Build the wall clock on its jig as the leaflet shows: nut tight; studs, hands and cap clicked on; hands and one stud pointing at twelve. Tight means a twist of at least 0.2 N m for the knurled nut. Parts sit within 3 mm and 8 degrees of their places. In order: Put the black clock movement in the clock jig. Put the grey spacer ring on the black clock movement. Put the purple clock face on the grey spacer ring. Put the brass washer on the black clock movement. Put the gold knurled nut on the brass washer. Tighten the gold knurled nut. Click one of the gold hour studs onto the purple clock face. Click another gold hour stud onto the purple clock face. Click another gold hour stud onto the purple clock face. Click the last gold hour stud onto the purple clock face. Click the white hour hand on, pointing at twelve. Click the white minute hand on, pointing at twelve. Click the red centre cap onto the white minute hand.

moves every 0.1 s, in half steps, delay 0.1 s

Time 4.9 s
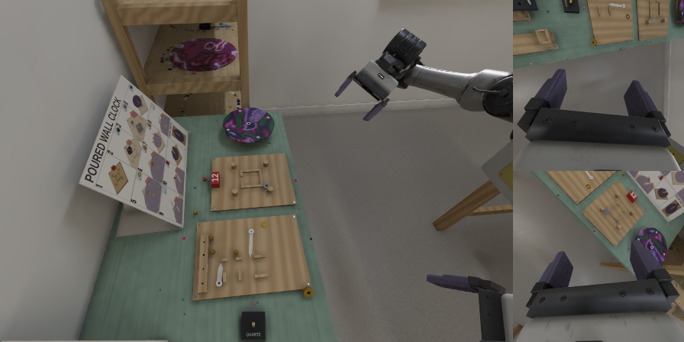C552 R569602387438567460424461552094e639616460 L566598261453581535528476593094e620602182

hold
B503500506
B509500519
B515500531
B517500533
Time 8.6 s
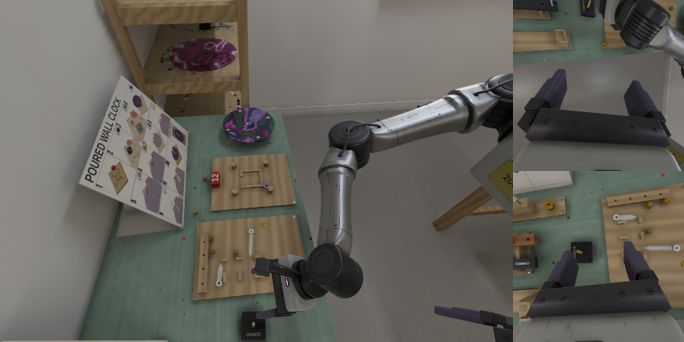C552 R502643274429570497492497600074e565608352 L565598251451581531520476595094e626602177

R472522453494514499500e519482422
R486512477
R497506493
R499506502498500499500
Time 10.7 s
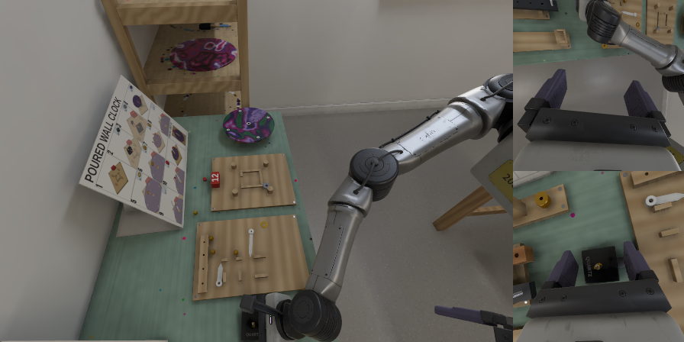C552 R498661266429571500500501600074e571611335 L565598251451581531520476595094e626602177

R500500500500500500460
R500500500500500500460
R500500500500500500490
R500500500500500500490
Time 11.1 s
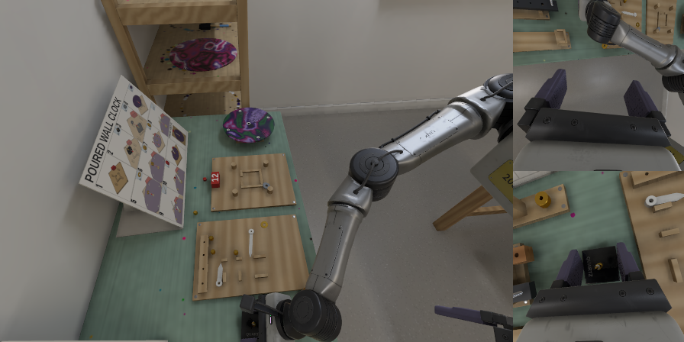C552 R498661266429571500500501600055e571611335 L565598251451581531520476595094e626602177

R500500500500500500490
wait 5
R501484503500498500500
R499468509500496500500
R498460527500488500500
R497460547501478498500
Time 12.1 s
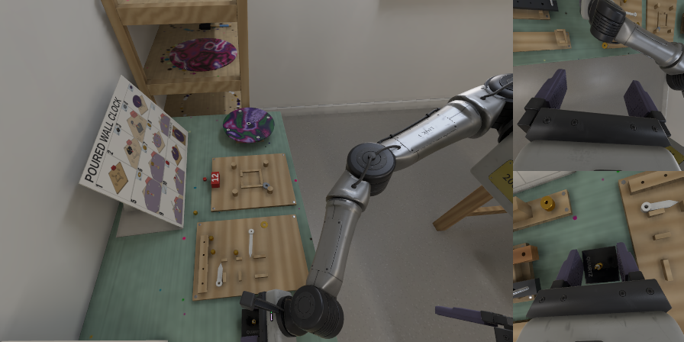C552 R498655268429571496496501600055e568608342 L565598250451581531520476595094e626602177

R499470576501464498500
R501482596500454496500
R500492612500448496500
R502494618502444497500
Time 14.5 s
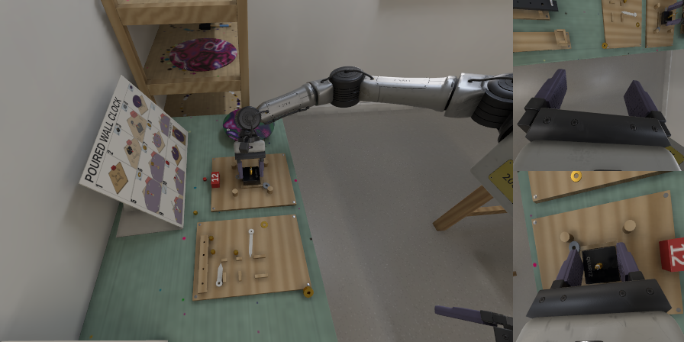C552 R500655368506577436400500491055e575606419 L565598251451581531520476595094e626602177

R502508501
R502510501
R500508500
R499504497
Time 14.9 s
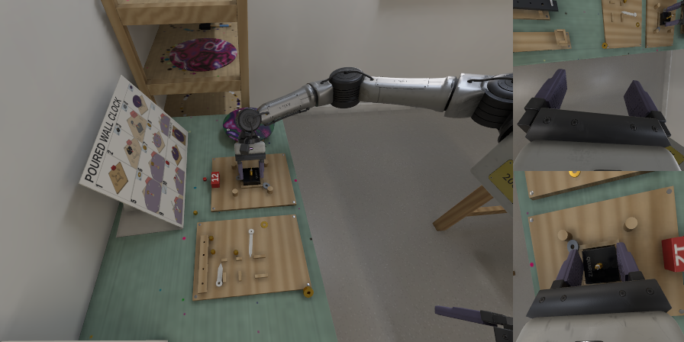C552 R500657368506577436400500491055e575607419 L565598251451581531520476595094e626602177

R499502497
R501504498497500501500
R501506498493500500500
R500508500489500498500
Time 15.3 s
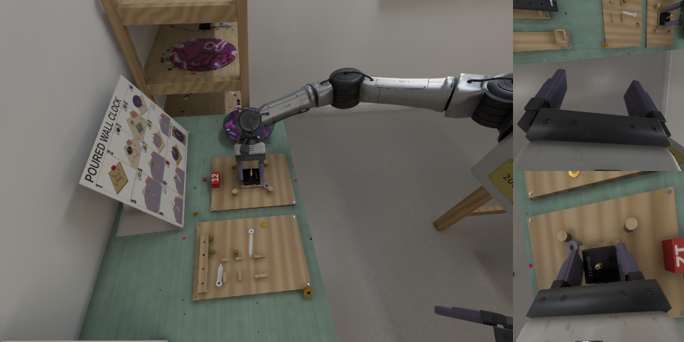C552 R500657368505575434400499491055e575608419 L565598251451581531520476595094e626602177

R500508500489500498500
R500512500491500499500
hold
R500510500497500501500
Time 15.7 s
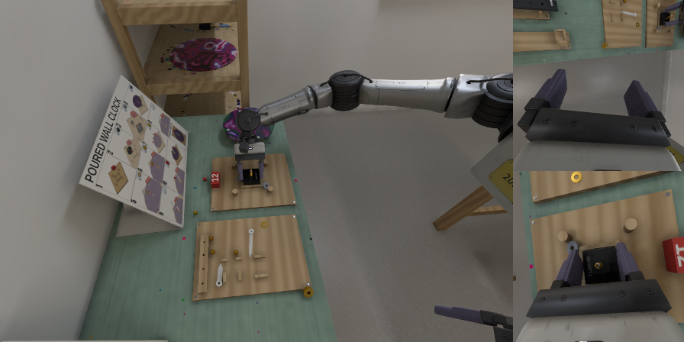C552 R500658368506572430400500491055e575609418 L565598251451581531520476595094e626602177

hold
hold
R500504500502500501500
R501496498506500501500
R501488498509500501500
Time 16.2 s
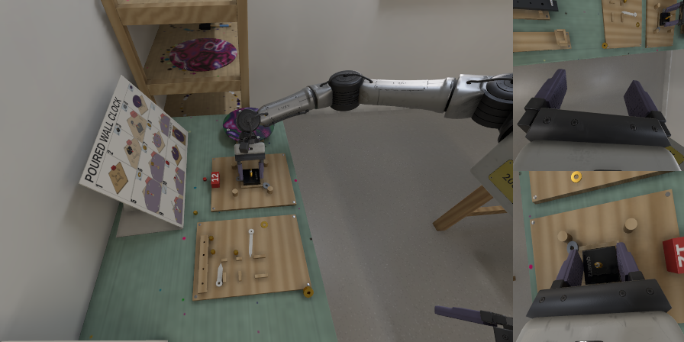C552 R500657367506573432400500491055e575609419 L565598251451581531520476595094e626602177

R500482500511500502500
R500488500
R500496500503500499500
hold
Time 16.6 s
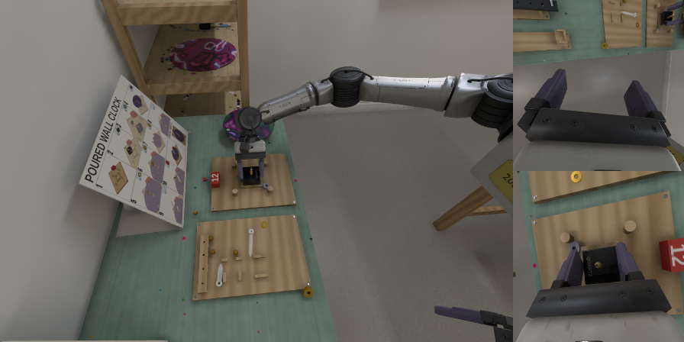C552 R500655367506576436400500491055e575607420 L565598251451581531520476595094e626602177

hold
hold
R500502500502500501500
R499506502
R499508502
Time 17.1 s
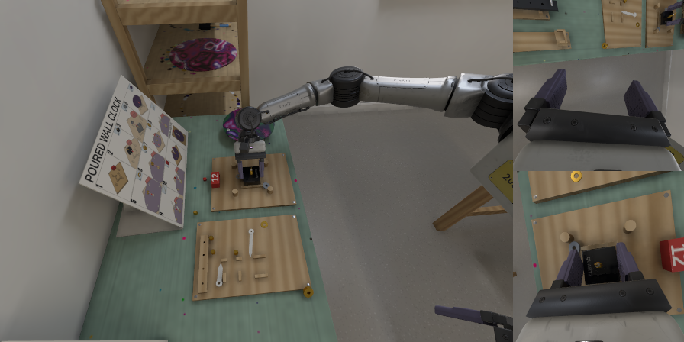C552 R500655367505577436400500491055e575607419 L565598251451581531520476595094e626602177

R500510500
hold
R501504498
R501504498
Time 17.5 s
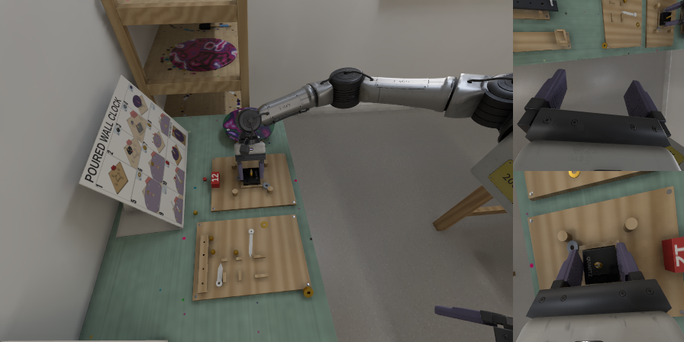C552 R500657367505577436400500491055e575607419 L565598251451581531520476595094e626602177

R501504498496498500500
R500504500491498499500
R499504502491500499500
R499506502491502499500
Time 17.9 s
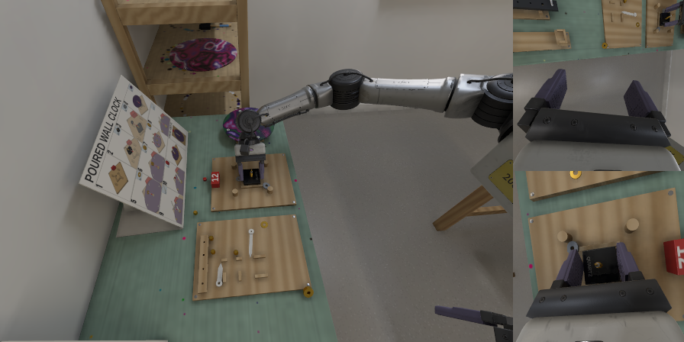C552 R500658367506574433400500491055e575609419 L565598251451581531520476595094e626602177

R500506500493500500500
hold
hold
R502502501502500501500
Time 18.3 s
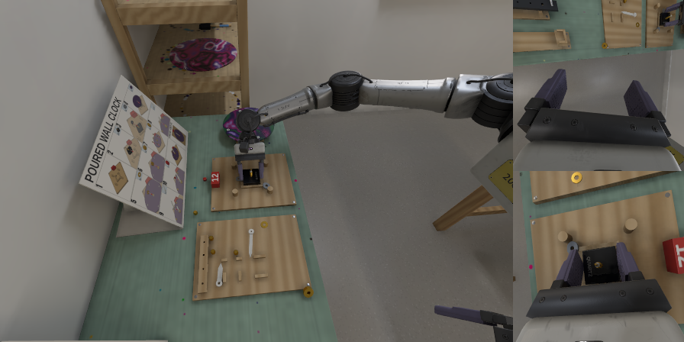C552 R500658368506571430400500491055e575609418 L565598251451581531520476595094e626602177

R501496498506500501500
R501488498509500501500
R500482500511500502500
R499486502507500500500
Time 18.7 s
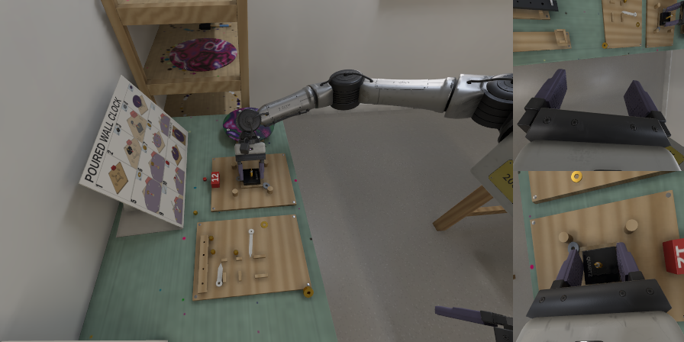C552 R500656367506575434400500491055e575607420 L565598251451581531520476595094e626602177

R500496500
R501502498502500501500
R501500498502500501500
hold
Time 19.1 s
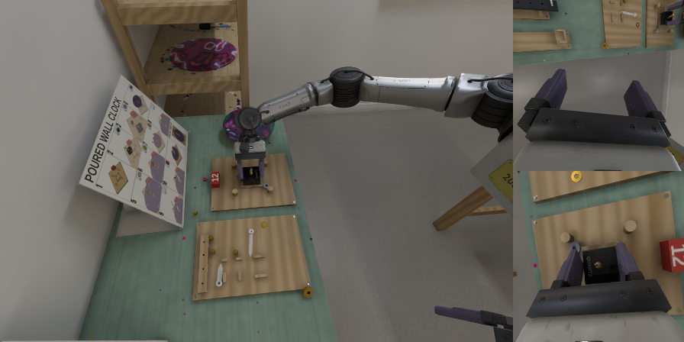C552 R500655367505577436400500491055e575606420 L565598251451581531520476595094e626602177

hold
R499502502
R499506502500498500500
R499508502
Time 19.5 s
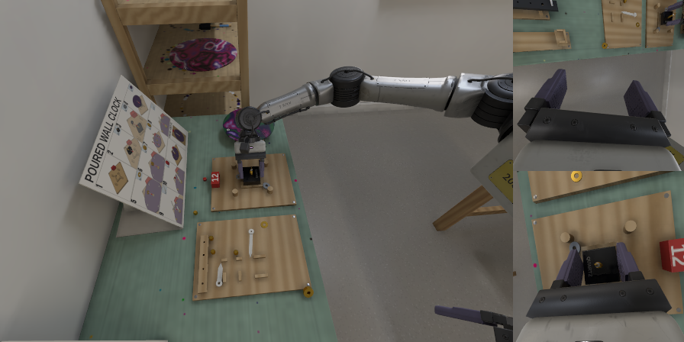C552 R500655367506577436400500491055e575607419 L565598251451581531520476595094e626602177

R500508500
R500508500
R501506498
R501502498498500499500
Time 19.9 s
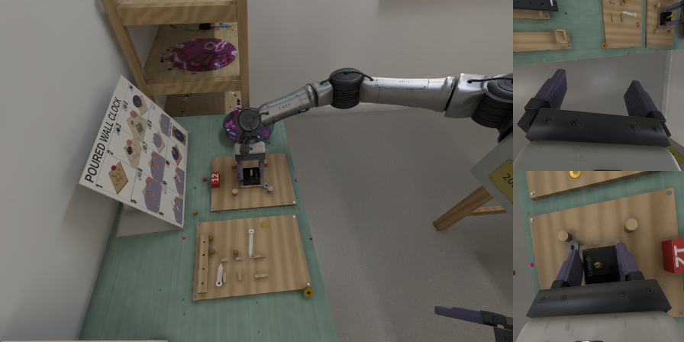C552 R500657368506577436400500490055e575608419 L565598251451581531520476595094e626602177

R499502497496500500500
R500504500491500499500
R499504502491500499500
R499504502491500499500
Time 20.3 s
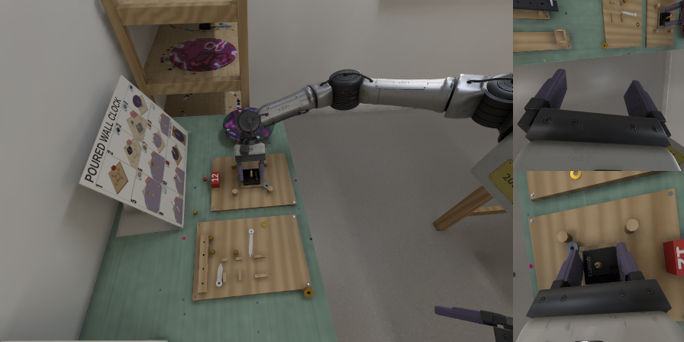C552 R500658367507574433400500490055e575609418 L565598251451581531520476595094e626602177

R500504500493500500500
R500506500496500500500
hold
hold
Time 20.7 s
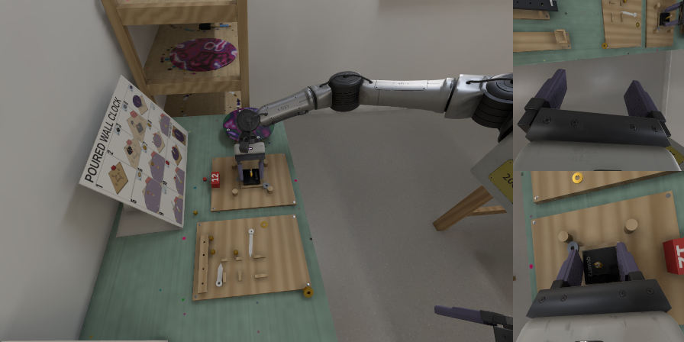C552 R500657367507571430400500491055e575610418 L565598251451581531520476595094e626602177

R500506500
R501504498
R501502498
R501500498
hold
R501500498496500500500
R500500500493500500500
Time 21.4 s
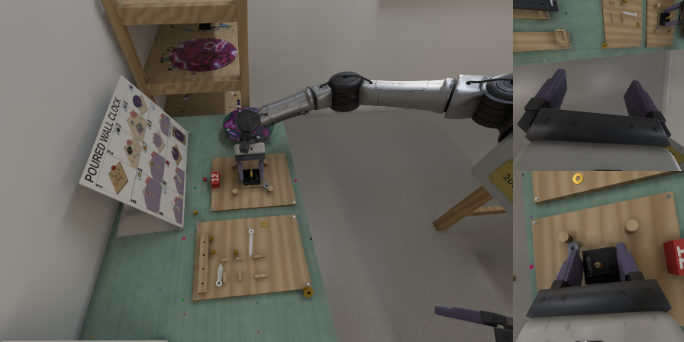C552 R500658367507569428400500490055e575610418 L565598251451581531520476595094e626602177

R499502502491500499500
R500502500491500499500
R500502500491500499500
R502502501494500499500
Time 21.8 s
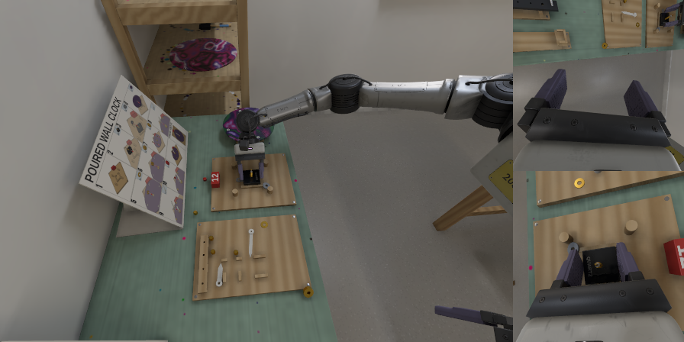C552 R500658368507564424400500490055e576612418 L565598251451581531520476595094e626602177

R500502500494500499500
hold
hold
hold
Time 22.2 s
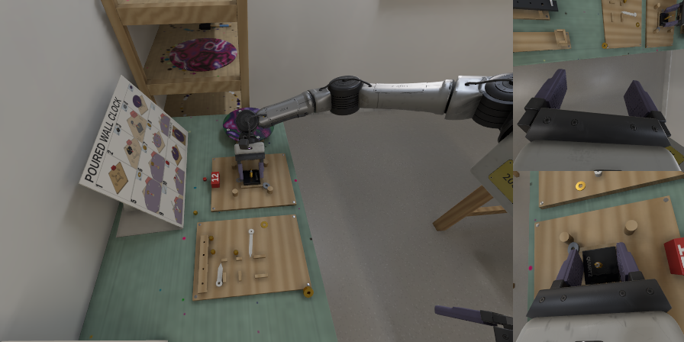C552 R500658368508563423400500491055e576613417 L565598251451581531520476595094e626602177

R500502500500500500515
hold
hold
hold
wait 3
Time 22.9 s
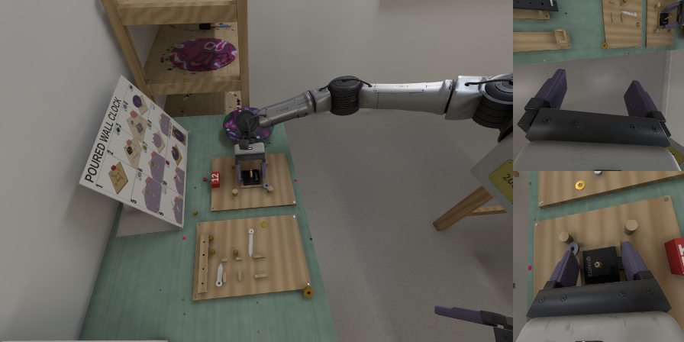C552 R500658368508563423400500490070e576613417 L565598251451581531520476595094e626602177

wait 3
R500480500
R500460500
R499438502
R500426500
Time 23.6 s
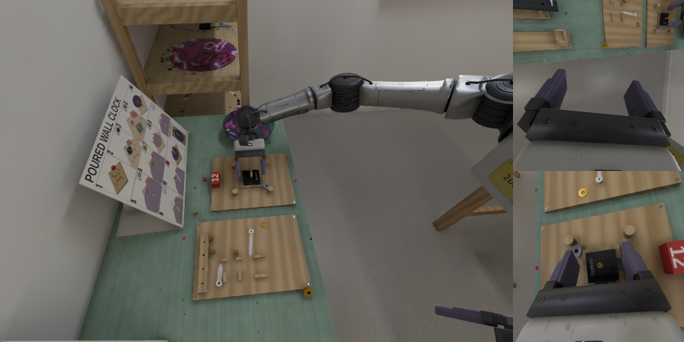C552 R500650368508563423400500491070e576609420 L565598251451581531520476595094e626602177

R500424500501508498500
R501434498504520498462
R504456498504534498500
R504478498506548494500
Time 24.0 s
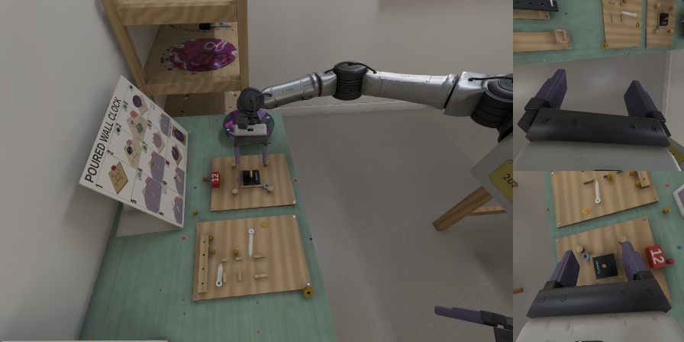C552 R500636367494565425401502510067e580603428 L565598251451581531520476595094e626602177

R504500498509560493500e535472551
R505512496510568492500
R505516499506568490500
R505514499503562490500
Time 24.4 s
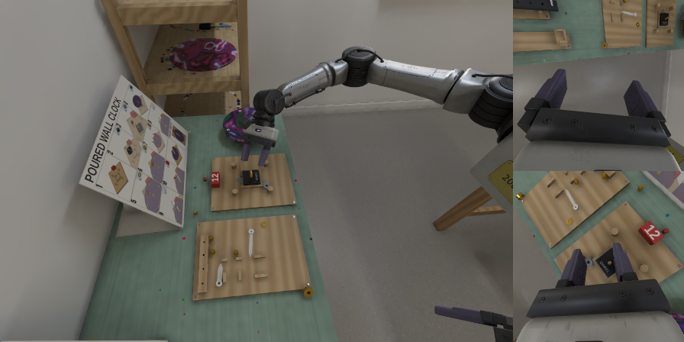C552 R501638367467571437415506552035e586597437 L565598251451581531520476595094e626602177

R505514499503560490500e507466511
R505514499502558489500e501474503
R507514500502558489500e502502501
R509518501500564488500e498518496
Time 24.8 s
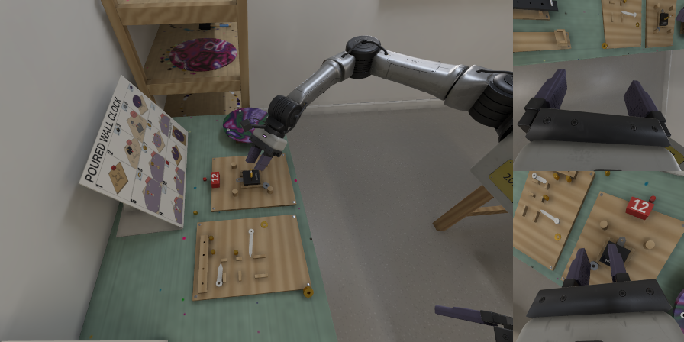C552 R503641366449575458445510583032e587593439 L565598251451581531520476595094e626602177

R509520501498570487500e488520486
R509516501498572487500e484516481
R512518500496574488500e479514476
R514518499493576489500e475512471
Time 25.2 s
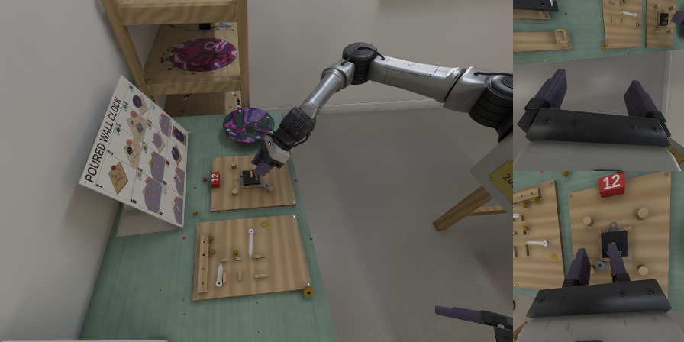C552 R505645366441580486497514599032e584597435 L565598251451581531520476595094e626602177

R514518499493574489500
R513518501492570490500
R513516498491566492500
R513514498491554495500
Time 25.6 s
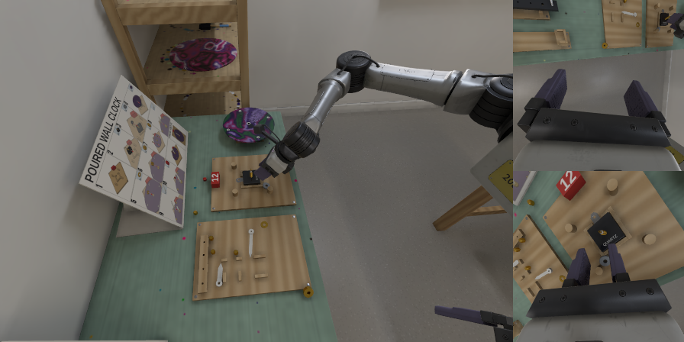C552 R508649366447584512548519585032e579600428 L565598251451581531520476595094e626602177

R510510499495538497500
R504504500497522498500
hold
hold
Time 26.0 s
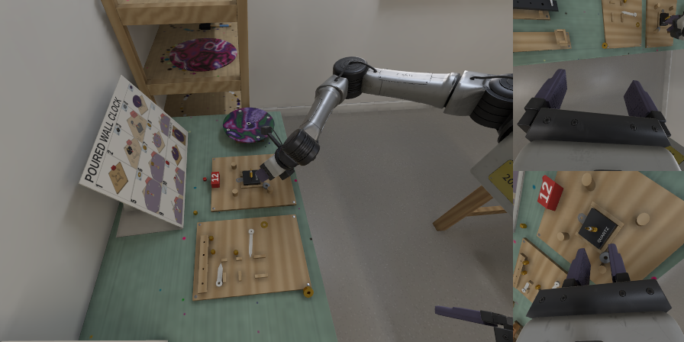C552 R510650366451585519564521574032e578602425 L565598251451581531520476595094e626602177

hold
R500510500
R500518500
R500526500
R500532500e497506493
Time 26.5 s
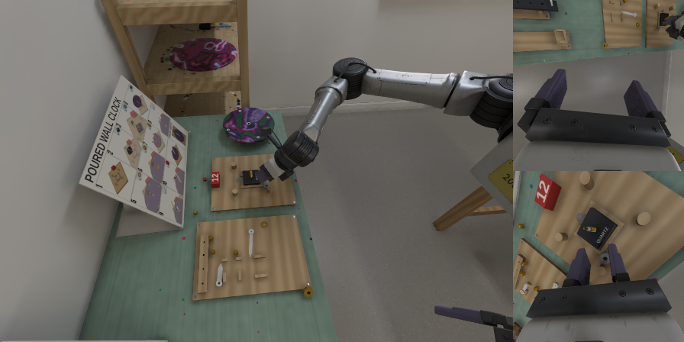C552 R509653366451585519564521574032e578604425 L565598251451581531520476595094e626602177

R500532500
R498526499500500500500
R500520500
R500512500
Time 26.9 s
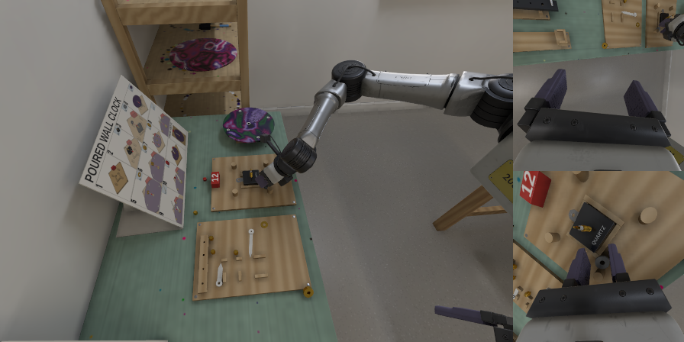C552 R509659366451585519564520574032e577605424 L565598251451581531520476595094e626602177

R500506500
hold
hold
R500500500500500500468
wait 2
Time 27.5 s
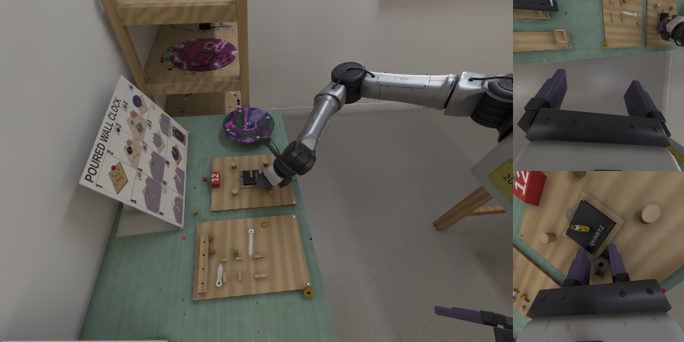C552 R509660366451585519564520574032e577606424 L565598251451581531520476595094e626602177

hold
hold
hold
hold
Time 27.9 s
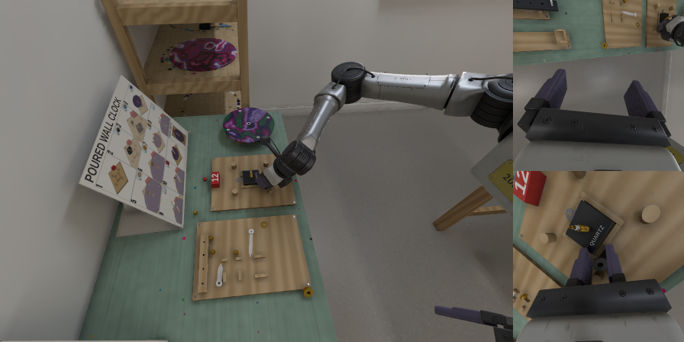C552 R509660366451585519564520574023e577606424 L565598251451581531520476595094e626602177

hold
R500484500
R499464502
R492450505500500496500
R484446511500502488500
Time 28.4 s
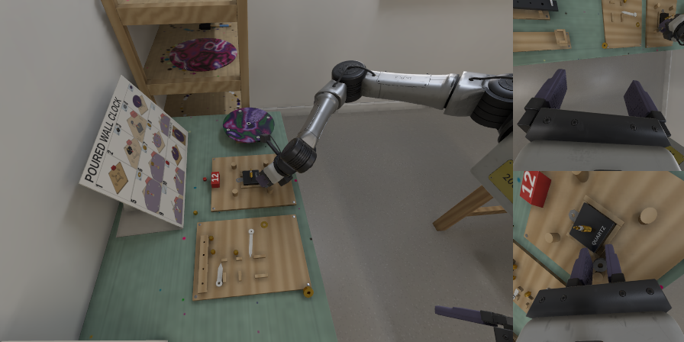C552 R509655367451585519564520574023e577603424 L565598251451581531520476595094e626602177

R470448519499504478500
R460458525499504471500
R456474527500504469500
R460490525499504471500
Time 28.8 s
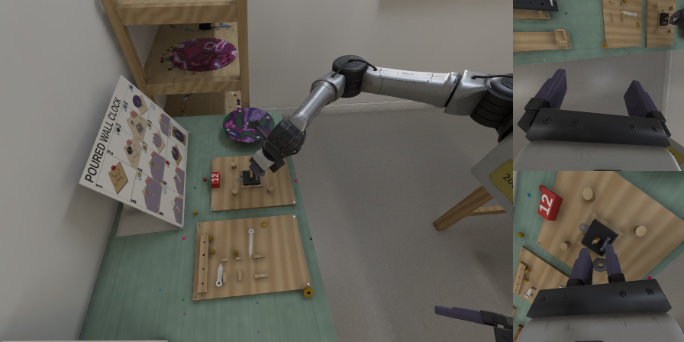C552 R502645371468593519568509573024e573598419 L565598251451581531520476595094e626602177

R472504516498502480500
R486510508499502490500
R495508504
hold
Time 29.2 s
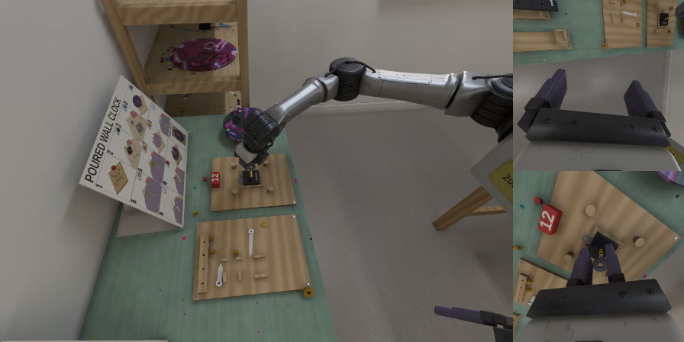C552 R497646374481596519570500571024e571598415 L565598251451581531520476595094e626602177

hold
R499502502
R499504502
R498508503
R498514503
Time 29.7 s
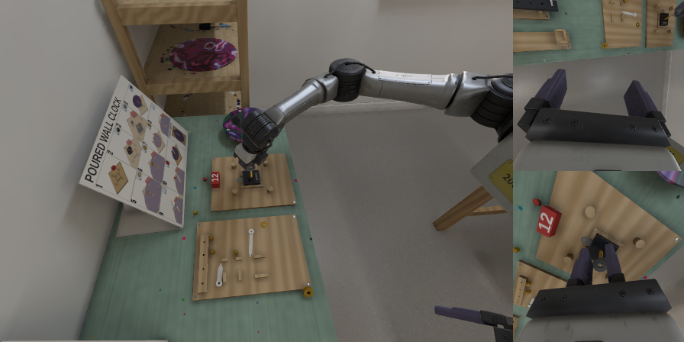C552 R496647374480596519570500571024e571598415 L565598251451581531520476595094e626602177

R499522502
R500528500
R501528498
R500526500
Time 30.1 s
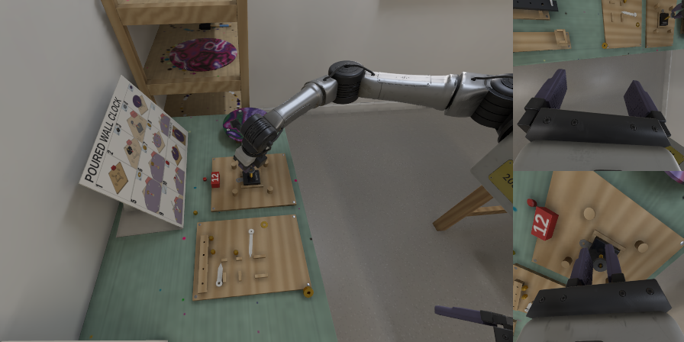C552 R496652375480596519570500571024e571601414 L565598251451581531520476595094e626602177

R500526500
R500526500
R500520500
R500512500
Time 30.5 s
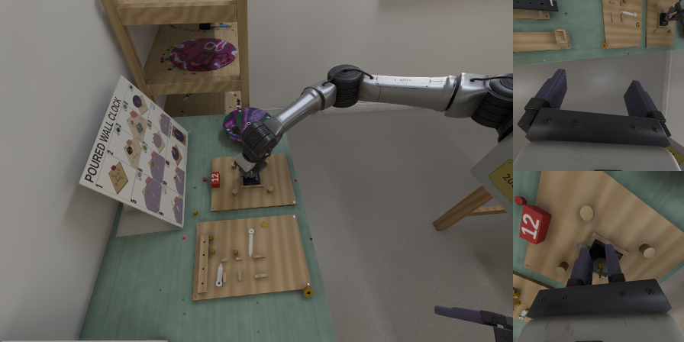C552 R496657375480596519570500571024e571603413 L565598251451581531520476595094e626602177

R500506500
hold
hold
R500500500500498500516
hold
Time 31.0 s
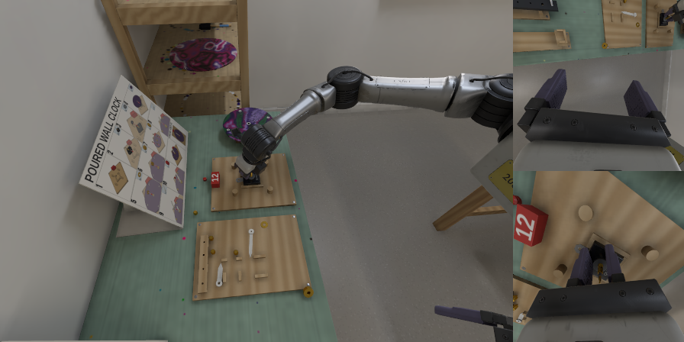C552 R496658375480596519570500571024e571603413 L565598251451581531520476595094e626602177

hold
hold
hold
hold
